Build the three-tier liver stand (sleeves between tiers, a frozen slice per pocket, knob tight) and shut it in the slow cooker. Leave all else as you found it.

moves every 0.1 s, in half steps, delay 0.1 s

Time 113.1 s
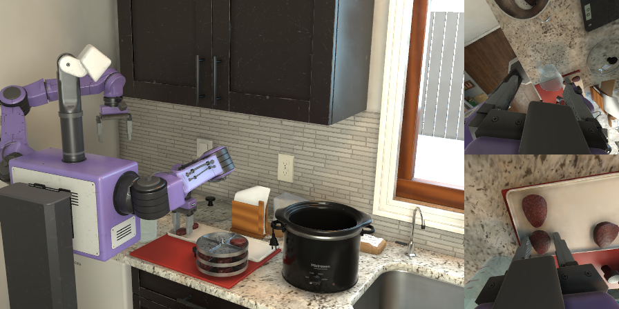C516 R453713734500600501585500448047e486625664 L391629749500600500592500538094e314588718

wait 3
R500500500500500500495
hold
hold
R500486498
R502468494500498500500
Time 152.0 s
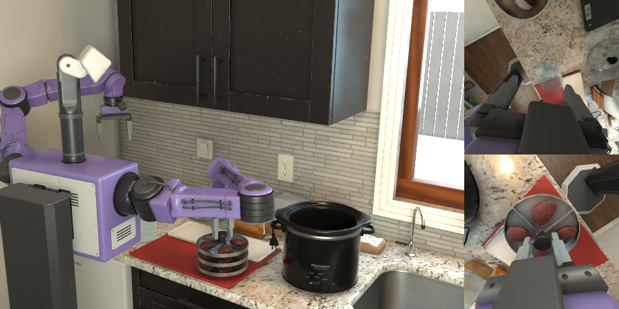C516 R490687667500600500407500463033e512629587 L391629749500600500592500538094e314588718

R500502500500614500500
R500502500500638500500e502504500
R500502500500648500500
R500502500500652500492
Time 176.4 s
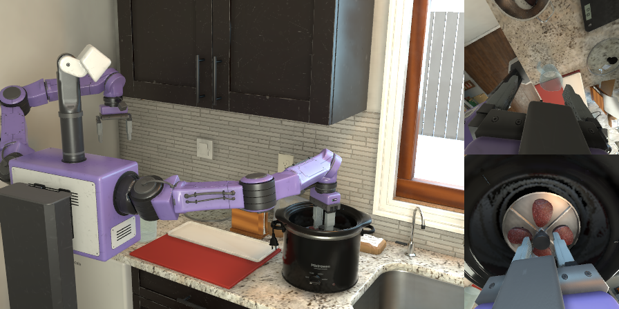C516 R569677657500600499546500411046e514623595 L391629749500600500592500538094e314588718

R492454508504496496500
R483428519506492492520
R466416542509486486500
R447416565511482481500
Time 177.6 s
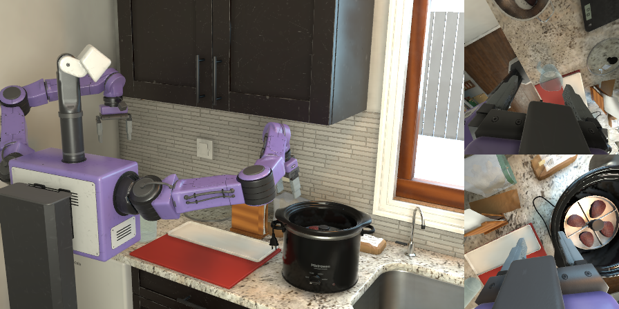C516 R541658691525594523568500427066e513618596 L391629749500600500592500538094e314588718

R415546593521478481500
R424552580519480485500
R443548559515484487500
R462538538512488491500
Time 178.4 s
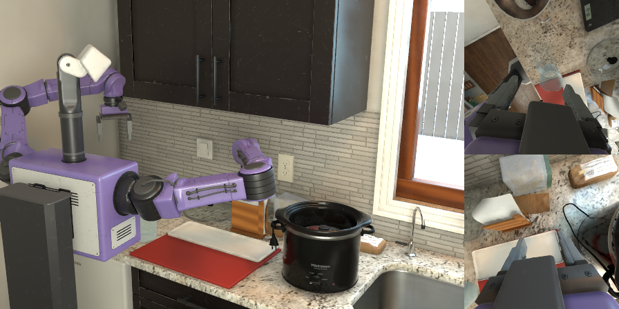C516 R526668707531587539578500437066e514618602 L391629749500600500592500538094e314588718

hold
B500500503
B500500512
B500500526
R498500502 L496500500 B500500541
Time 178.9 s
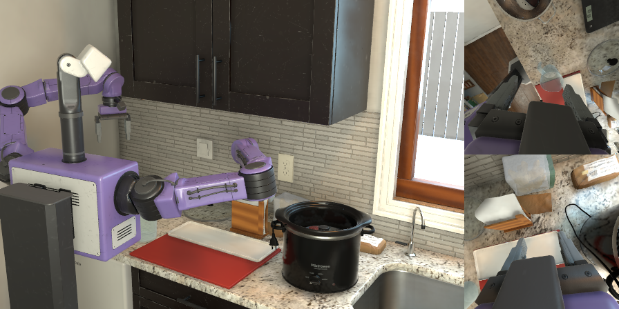C516 R523668711530587540580500440066e514619606 L387629749499600500591500541094e311588716

B500500553
R494498504 B500500563
B500500570
L498500500 B500500575
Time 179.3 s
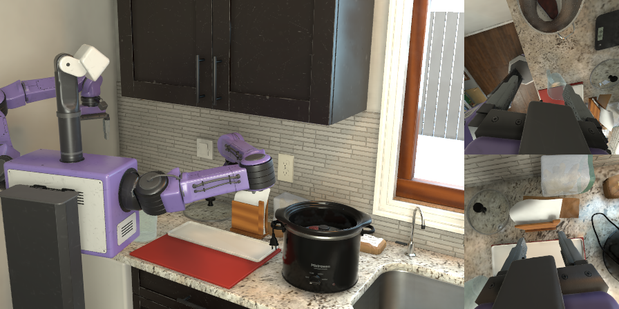C516 R504668736522587545589500455066e515618630 L363629749500600500583500556094e295588702

R498500500 B500500577
L498500498 B500500577
B500500574
B500500569
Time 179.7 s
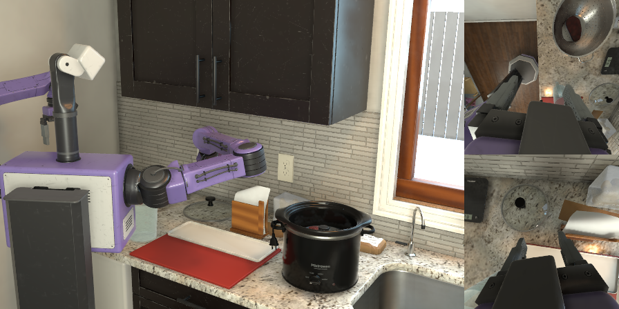C516 R475668760512587548597500476066e509618660 L335629742500600500568500573094e279588681

B500500561
L502498500 B500500550
R504500498 B500500538
B500500525
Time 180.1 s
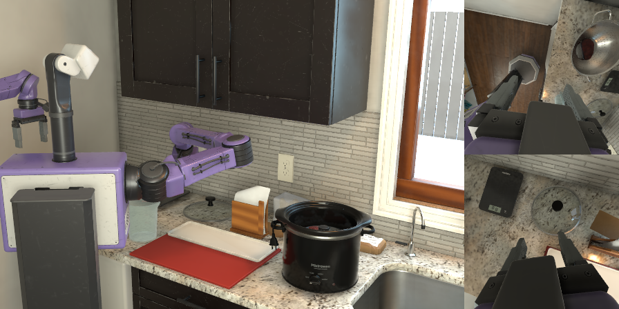C516 R452668773505587550600500491066e501618679 L317629733500600500556500583094e270588665

R506500498 L504500500 B500500511
R506500498 L506500502
hold
hold
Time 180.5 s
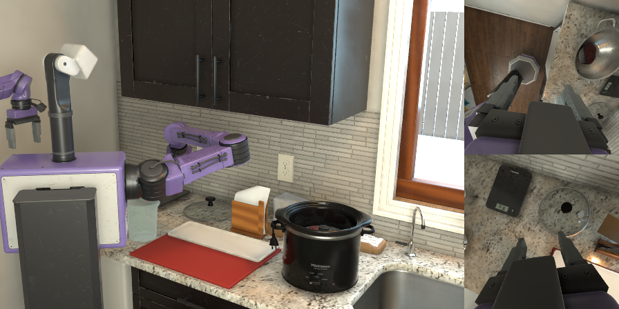C516 R450668774504587550600500493066e500618681 L315629732500600500554500584094e270588663

hold
hold
R506506504500504500500
R516514509500508500500
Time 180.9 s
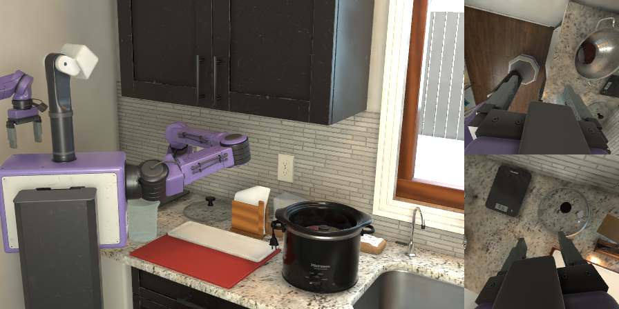C516 R450668774504587550600500492066e500619681 L315629733500600500555500584094e270588663

R535528520500514500500
R552540533500522500500
R570554544500530500500
R581564554500534500500
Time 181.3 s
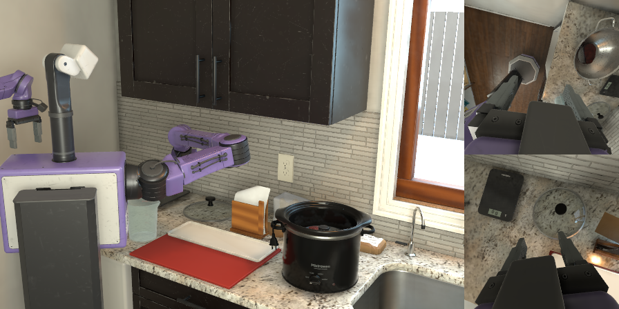C516 R457674779509587549598500482066e499619683 L315629732500600500555500584094e270588663

R585576558500538500500
R581582560500540498500
R569584555502538498500e468518546
R555578547502532498500
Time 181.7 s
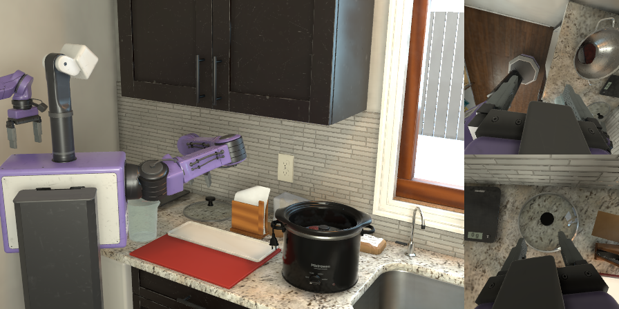C516 R470686788519587546593500462066e495620689 L315629733500600500555500584094e270588663

R536562534502522500500
R521544523
R511526511502506500500
hold
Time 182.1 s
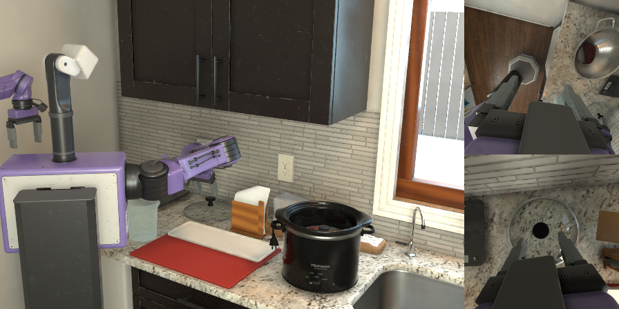C516 R475695793523587544588500453066e492623694 L315629733500600500555500584094e270588663

R502504502
hold
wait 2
R500508506
R503520514
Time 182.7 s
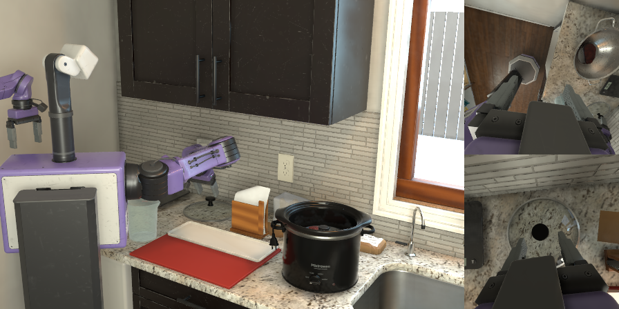C516 R475696793524586544588500453066e491623694 L315629733500600500555500584094e270588663

R507538524498500500500
R512550529
R512552529
R509544524
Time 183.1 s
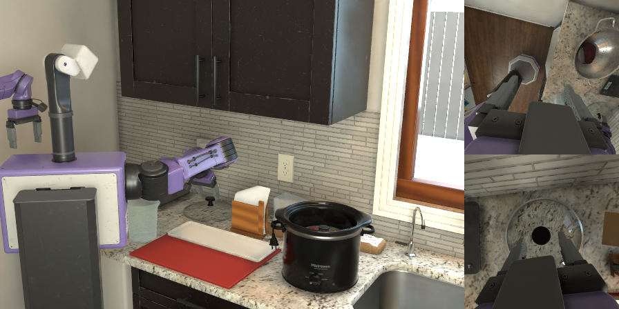C516 R476701797524587544588500453066e487626698 L315629733500600500555500584094e270588663

R507528516
hold
hold
R500500500502500500469
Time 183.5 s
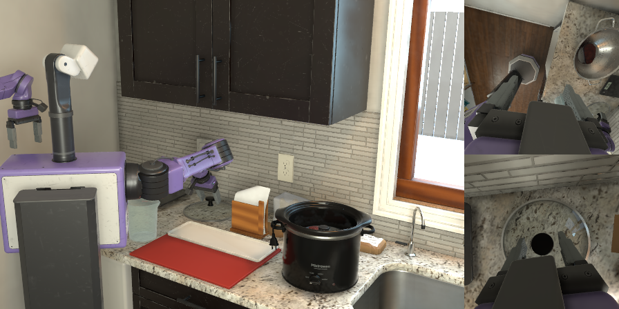C516 R477706799524587543588500453066e485627700 L315629733500600500555500584094e270588663

hold
R500500500500500500500
hold
hold
hold
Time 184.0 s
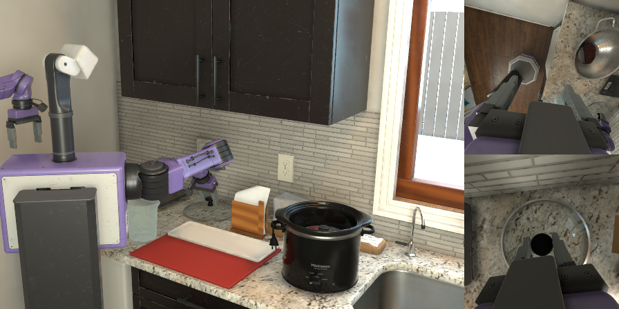C516 R477706799524587544588500453042e485627700 L315629733500600500555500584094e270588663

R500486500500500500490
R498468498
R489438489500496500500e521480479
R475408473502492502500e536472462
R457386452502486502500
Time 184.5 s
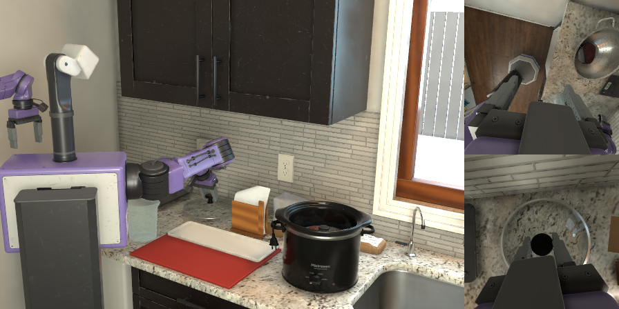C516 R476699798523587544589500454042e488625698 L315629733500600500555500584094e270588663

R447378435502482500500
R438380421500478500500
R433388411500478500500
R431394405500478500500
